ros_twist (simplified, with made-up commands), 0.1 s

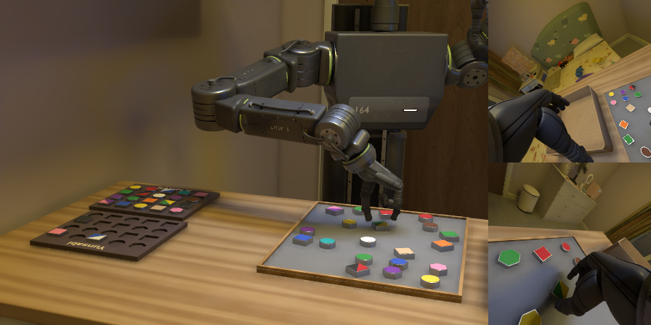R 461 -96 36, 0 0 -100, -5 100 0, 23, tips 13 15 105, 13 64 105, 5 36 62, -8 34 55, -18 33 50. L 510 56 373, 0 0 -100, -100 0 0, 81, tips 13 10 103, 18 -89 104, 3 -90 105, -11 -90 102, -24 -88 86. Base. Camera 1631 -427 415, -97 5 -23, 5 100 1

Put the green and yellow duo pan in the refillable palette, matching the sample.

right_twist: {linear: {x: 0.000, y: 0.000, z: 0.000}, angular: {x: 0.00, y: 0.00, z: 0.00}}
right_gripper: {position: 0.022}
right_thumb: {thumb_x: 0.000, thumb_y: 0.000, thumb_z: 0.000}
right_index: {index_x: 0.000, index_y: 0.000, index_z: 0.000}
right_middle: {middle_x: 0.000, middle_y: 0.000, middle_z: 0.000}
right_ring: {ring_x: 0.000, ring_y: 0.000, ring_z: 0.000}
right_little: {little_x: 0.000, little_y: 0.000, little_z: 0.000}
left_twist: {linear: {x: 0.000, y: 0.000, z: 0.000}, angular: {x: 0.00, y: 0.00, z: 0.00}}
left_gripper: {position: 0.081}
left_thumb: {thumb_x: 0.000, thumb_y: 0.000, thumb_z: 0.000}
left_index: {index_x: 0.000, index_y: 0.000, index_z: 0.000}
left_middle: {middle_x: 0.000, middle_y: 0.000, middle_z: 0.000}
left_ring: {ring_x: 0.000, ring_y: 0.000, ring_z: 0.000}
left_little: {little_x: 0.000, little_y: 0.000, little_z: 0.000}
cmd_vel: {linear: {x: 0.000, y: 0.000}, angular: {z: 0.00}}
